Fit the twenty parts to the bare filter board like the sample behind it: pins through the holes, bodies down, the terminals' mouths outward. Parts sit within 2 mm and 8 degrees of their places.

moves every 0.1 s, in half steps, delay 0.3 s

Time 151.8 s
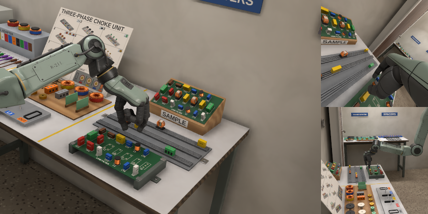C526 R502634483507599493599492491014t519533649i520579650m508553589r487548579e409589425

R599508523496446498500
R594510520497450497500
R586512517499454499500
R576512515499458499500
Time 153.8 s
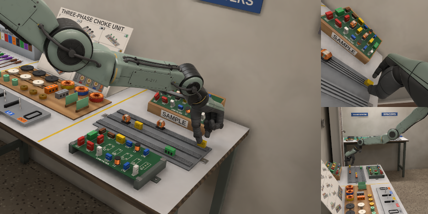C526 R554645494513599494564496577012t520535649i521578650m508553589r487548579e457560437

R500506500t500504500i500494500
Rt500504500i500495500
Rt500504500i501494500
Rt500503499i501496499
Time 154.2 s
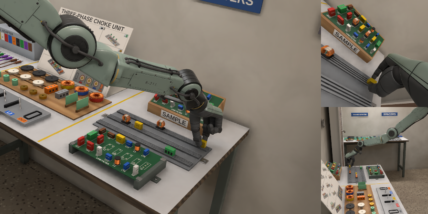C526 R554647494513599495564496577003t520540649i521571651m508553589r487548579e458558437

Rt501509497i502489496m500500498r500500498
Rt501516494i502484493m500499496r500500496
Rt502517494i503482493
R500498500t502517494m500500496r500500496
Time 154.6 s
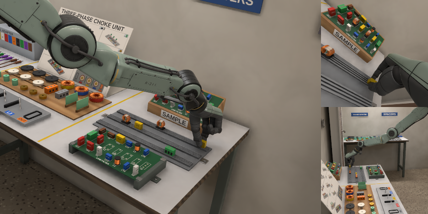C526 R554647494513599495564495577001t520541649i522569651m508553589r487549579e458558437

R500492500m500500496r500500497
R497484500500502500500m500500496r500500497
R487482495500508500500m500500496r500501497
R478482491500516500500
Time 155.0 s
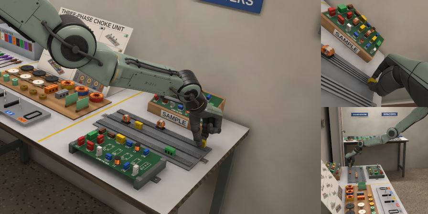C526 R554646494513599495564495577000t520542648i522568650m508552584r487549574e458559437

R472482490500518500500t502516495m500500496r500501497
R465482489500524500500
R455484484499532501500m500501497r500501497
R449486479497536500500
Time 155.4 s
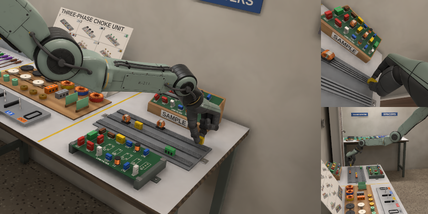C526 R550642492513599494571495570000t520542648i522568650m508552579r487550571e449568435

R442484478499540499500
R433486474500546500500m500501499r500501499
R426486473499550501500
R421488470499556501500
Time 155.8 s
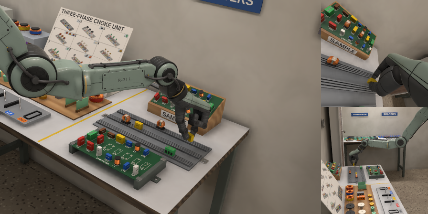C526 R538638488511599490587495548000t520542648i522568650m508553577r487551568e434578431

R417488468497560500500
R412490466497562500500
R408494465499564501500
R407498463497566503500
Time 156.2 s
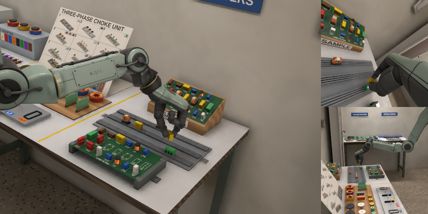C526 R521635481506599487600495508000t520542648i522568650m508554576r487551567e419585429

R408502465497564503500
R419508468497558503500
R432514473497550503500
R448520482497536503500
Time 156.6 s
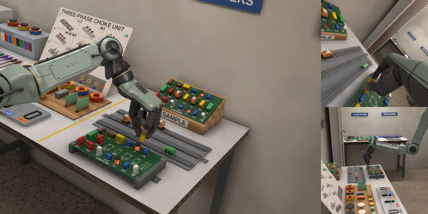C526 R500634473500599486591494460000t520542648i522568650m508554576r487551567e411588428

R465524489498524504500
R482522492498514504500
R494518497
hold
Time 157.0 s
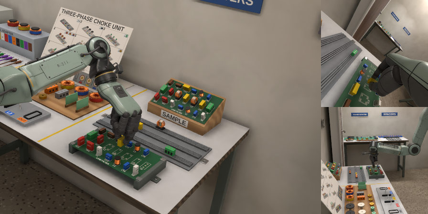C526 R488639468495599486575494434000t520542648i522568650m508554576r487551567e408588428

hold
hold
hold
hold
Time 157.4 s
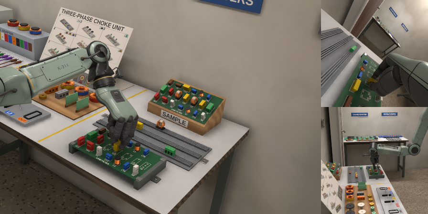C526 R487640468494599486575495434000t520542648i522568650m508554576r487551567e409588428

R501504501
R501506501t503516495
R501506501
R500508500
R500508500
R500508500
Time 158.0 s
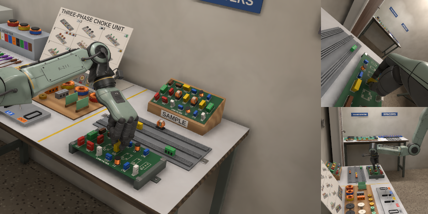C526 R488642468494599486575495434000t520542648i522568650m508554576r487551567e409588428

hold
hold
hold
Rt502513496i501487495
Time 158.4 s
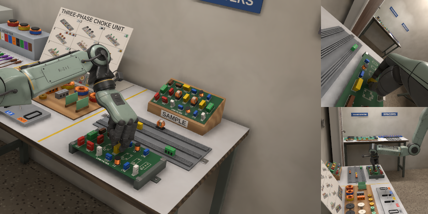C526 R488643468494599486575495434000t520542648i522568650m508554576r487551567e409588428

R500502500t501504499i501495499
Rt500499500i501500500
Ri500501500
Rt500499500
R500500500t500499500i499501500
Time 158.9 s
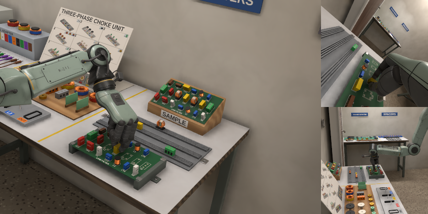C526 R488643468494599486575495434002t520541648i522570651m508554576r487551567e409588428

Rt500497500i500503500
Rt500493500i499509499m500499503r500499503
R500494500t500491500i499510499m500499504r500497507
R499488501500498500500t500494500i499508500m500499509r500497509
R499478511503492500500t500498500m500500506r500498508
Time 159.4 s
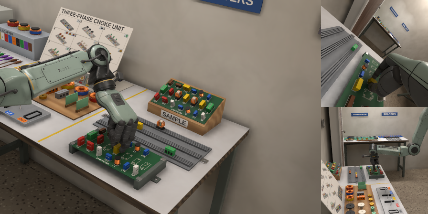C526 R488643468494599486575495434006t520538648i522572650m508554576r487551567e409588428

R500472521503482500500m500500503r500500505
R501472537501466499500m499500503r500500503
R500476554503452497500
R500482565506442497500r500500501
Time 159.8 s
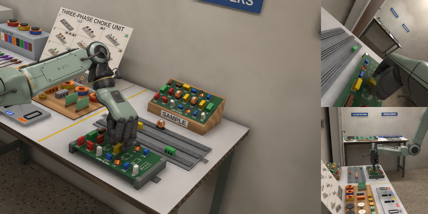C526 R488639470495599487578496437017t520532648i521581650m508553584r487548577e408588428

R500488571507436499500m500500503
R501494575507434499500
R502498574507432499500
R502502574508432500500m500500502
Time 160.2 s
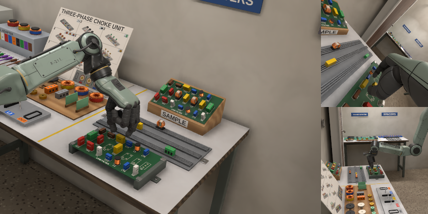C526 R488635482501599488596496471016t520532648i521581650m508553586r487548579e405589426

R504504575508432503500m500500501
R504506575508432503500
R504508572508436503500
R503514565507442502500
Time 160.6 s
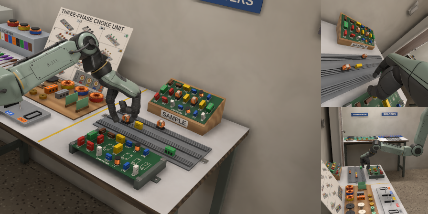C526 R489635501505600495596497529016t520532648i521581650m508552589r487548579e405589425

R505514555507450502500
R502518541506462503500
R503516527503474503500
R501514516503486503500
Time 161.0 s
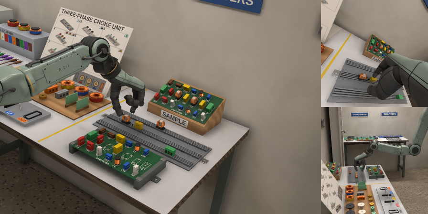C526 R489637516504600501574497568016t520532648i521581650m508552589r487548579e410587429

R501510507504494502500
R500508503
R499504499500500500500
hold
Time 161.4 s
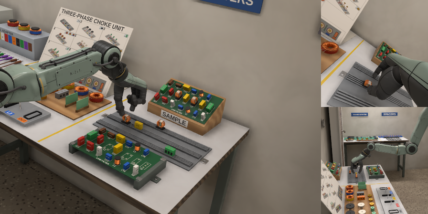C526 R490640521502600503564496577016t520532648i521581650m508552589r487548579e413586431

hold
hold
R500512500t500502500i500496500
R499522499499500501500t500504500i500495500
